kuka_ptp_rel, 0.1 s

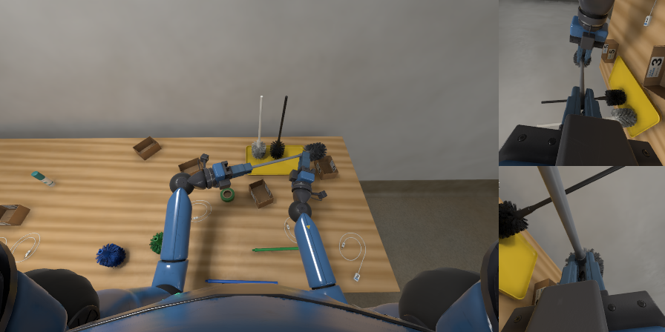R joints -10 -12 105 -91 -22 12, 576 -214 1026, 98 -21 7, -11 -19 98, 15. L joints -1 -2 111 74 -71 -167, 498 5 1061, 37 -92 -14, 10 19 -98, 9. Torso joints 726. Base. Head 0 55. Camera 102 0 1641, 57 0 -82, 0 -100 0

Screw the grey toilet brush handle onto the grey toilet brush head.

R: GRIP(0.1)
L: PTP_REL {A1 -0.01, A2 -0.03, A3 0.06, A4 -0.01, A5 0.00, A6 0.04}
L: GRIP(20.0)
